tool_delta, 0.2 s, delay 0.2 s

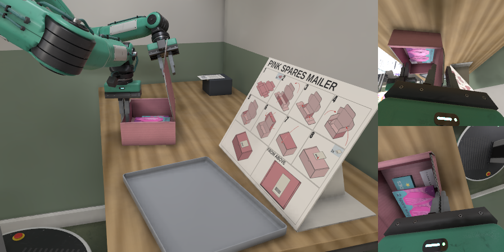R -211 377 1053, 0 100 0, -100 0 -4, 3. L -76 268 1243, 22 78 -58, 97 -22 8, 25. Base. Camera 436, 0 36 93, 100 0 0

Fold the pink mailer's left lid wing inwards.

R500500500500500500498 L500500501499500500496 B500500500
